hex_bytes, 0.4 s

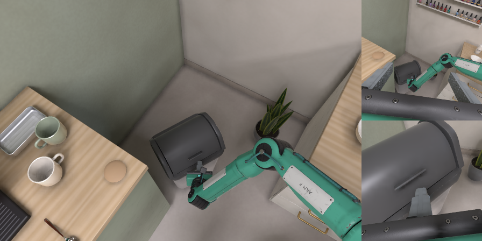R 1 1199 376, 3 54 84, 100 0 -4, 0. L -72 525 -73, 17 37 91, 99 -4 -17, 110. Camera 1641, -6 89 45, 100 7 0

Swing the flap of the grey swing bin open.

8F07638948027FE7F4FFF8008007FF800800800000
